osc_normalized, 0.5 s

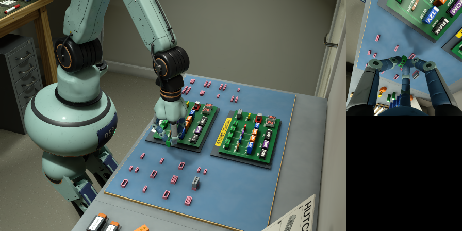R 358 -151 960, 0 -1 -100, 100 2 0, 6, tips 0 -15 145, 5 8 143, -5 8 141. Base. Camera 687 -1028 1684, -28 78 -56, 94 35 1

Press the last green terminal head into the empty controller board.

[-0.224, 0.703, 0.000, 0.000, 0.002, 0.024, 0.49, 0.000, 0.000, 0.000, 0.000, 0.000, 0.000, 0.000, 0.000, 0.000, 0.000, 0.000, 0.000]
